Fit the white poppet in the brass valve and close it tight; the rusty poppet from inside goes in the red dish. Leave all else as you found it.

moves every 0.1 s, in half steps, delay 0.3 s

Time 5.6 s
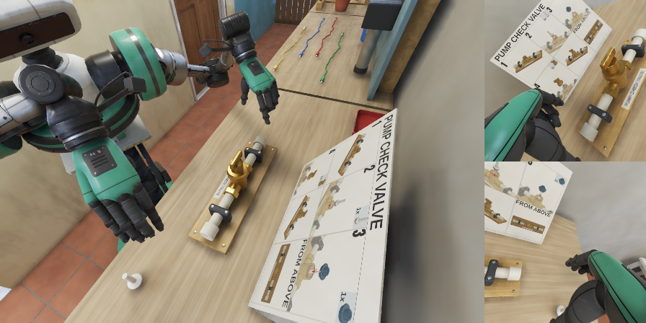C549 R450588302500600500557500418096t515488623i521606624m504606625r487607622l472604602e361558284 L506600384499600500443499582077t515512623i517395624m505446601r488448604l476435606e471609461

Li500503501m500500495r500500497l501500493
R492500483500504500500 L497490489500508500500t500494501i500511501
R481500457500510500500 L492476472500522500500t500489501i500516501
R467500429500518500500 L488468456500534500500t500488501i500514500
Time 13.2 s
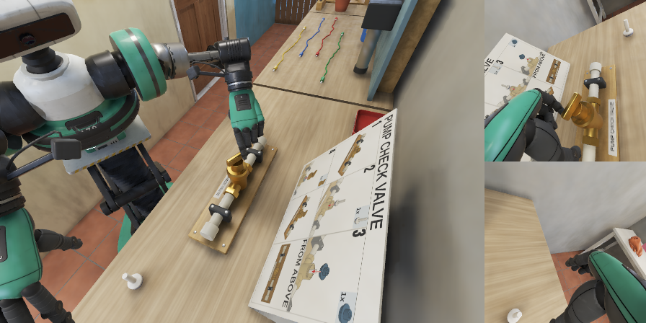C549 R431588270500600500530500405096t515488623i521606624m504606625r487607622l472604602e342560279 L495603354500600499485501599036t515486624i514415625m506456574r490460566l478461560e485589455

Li501506500
Li501506500
hold
hold
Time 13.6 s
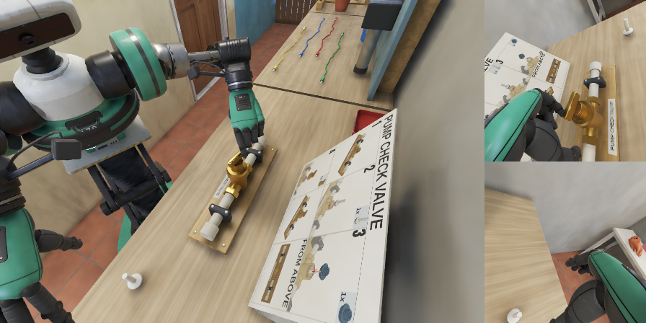C549 R431588270500600500530500405096t515488623i521606624m504606625r487607622l472604602e342560279 L495604354500600500485500599033t515486624i514420625m506456574r490460566l478461560e485589455

Li501504500
Lt500499500
L496498496500490500500t500494500i500501500
L495498489500476500500t500488500i500500501
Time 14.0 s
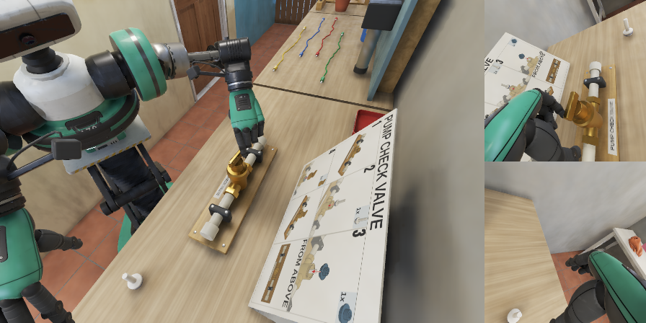C549 R431588270500600500530500405096t515488623i521606624m504606625r487607622l472604602e342560279 L495604354500600500485500599032t515486624i515422625m506456574r490460566l478461560e485589455

L493498484500466500500t500488500i500499500
L493498484500464500500t500489500
L492498483500464500500t501497499i501509499m500500499r500500499l501500499
L492500483500462500500t500502500i500501500m500501500r500501500l501500500
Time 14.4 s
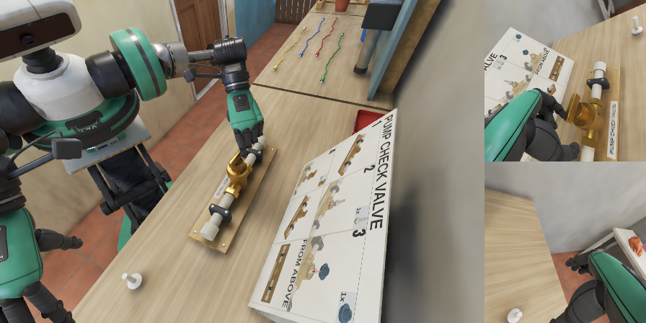C549 R431588270500600500530500405096t515488623i521606624m504606625r487607622l472604602e342560279 L494603352500600500474500597025t515479625i515422626m506456574r490460566l478461560e486587454

L492500483499462499500t500498500i500505500m500500501r500501500
L493500484497464500500t500498500i500507500m500500501r500500501
L493498484499464501500i500511500r500499500
L493498484500464500500t501491497i501510498m500500499r500499499l500500499
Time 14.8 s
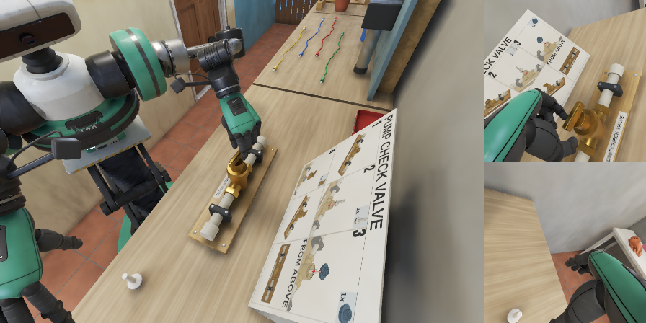C549 R431588270500600500530500405096t515488623i521606624m504606625r487607622l472604602e342560279 L493603349500600500450500586018t515474624i515425625m506457574r490460566l479461560e488579452

L493498484500464500500t500501500i499500500
L493500484500466500500i499500500r500501500l500500499e508438465
L495498489499476501500t500493498i501511497m500500499r500500499l500500499e503456472
Lt502479493i504523492m500500497r500500497l500500498e502480484
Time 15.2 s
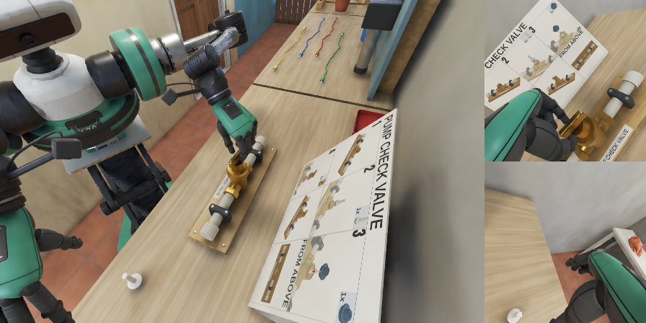C549 R431588270500600500530500405096t515488623i521606624m504606625r487607622l472604602e342560279 L492603346500600500429500571007t516468623i516436624m506457574r490460566l479461559e491567448

Lt500501501i500500501m500500501r500500501l500500501
L499500501500500500500t499501501i500502500m500500501r500500501l500500501
Lt500497499i501506498m500500497r500499498l501499498
Lt499505501i499498500m500500499r500500499l501500499
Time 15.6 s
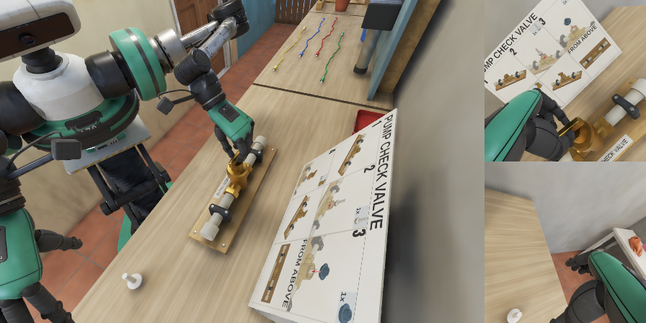C549 R431588270500600500530500405096t515488623i521606624m504606625r487607622l472604602e342560279 L491603344500600500420500560000t516462622i516440624m506457572r490460564l479461558e491558443

Lt499501502i499497501m500500501r500500501l500500501
Lt500501501i499500500
Lt501493498i501507498m500500499r500500499l500500499
L500498500t501486496i502514496m500500497r500500497
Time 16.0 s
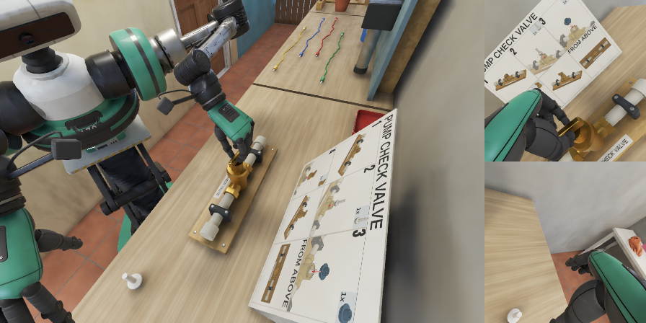C549 R431588270500600500530500405096t515488623i521606624m504606625r487607622l472604602e342560279 L491603344500600500420500560003t515466623i516438624m506457571r490460564l479461557e491557443

Lt501488496i502513496
Lm500500497r500500497l501499497
L499498501500490500500m500500497r500500497
L499498501500456500500m500500497
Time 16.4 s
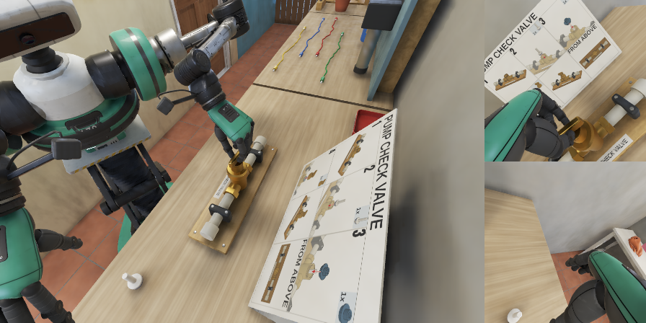C549 R431588270500600500530500405096t515488623i521606624m504606625r487607622l472604602e342560279 L491604344500600500420500560000t516462623i516440624m507457571r490460563l479461557e491557443

L499498499501424501500m500500497r500500497l500500498
L499496499501410501500e492408408
L500496500500406500500m500500497r500499497l500500498
L500496500500406500500
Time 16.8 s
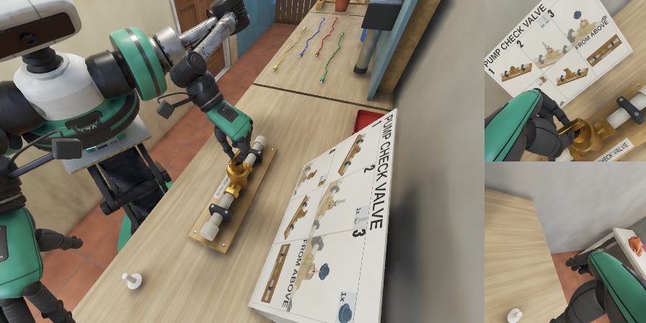C549 R431588270500600500530500405096t515488623i521606624m504606625r487607622l472604602e342560279 L491603344500600500410500544000t515462623i516440624m507457568r490460560l479460555e491553440

L500488500500416500500
L499464499500450500500t503490497m500499498r499499499l500499499
L503442503
L513430507500500500500
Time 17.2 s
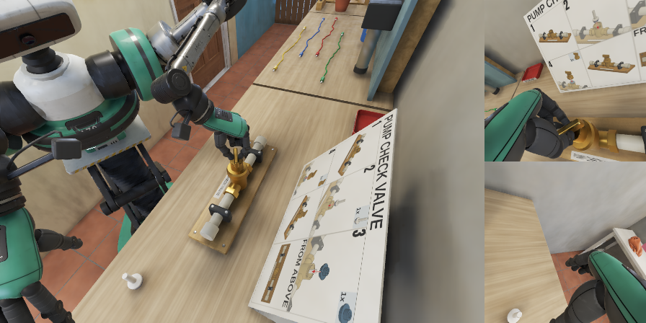C549 R431588270500600500530500405096t515488623i521606624m504606625r487607622l472604602e342560279 L491603344500600500402500481000t515462623i516440624m507457565r491459557l479460553e488537421

L529440516500508500500m500499499r500499499l500499499
L562472527500518500500e514534558
L587510538500526500500
L595552541501532499500
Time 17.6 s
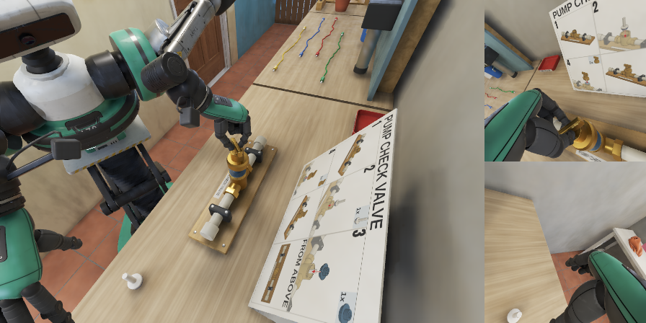C549 R431588270500600500530500405096t515488623i521606624m504606625r487607622l472604602e342560279 L492592345500600500405500467000t516462623i516440624m507456563r490458557l478459552e486532418

L588576540500534497500
L581588536500534497500
L577584534500532497500
L569576531500530497500
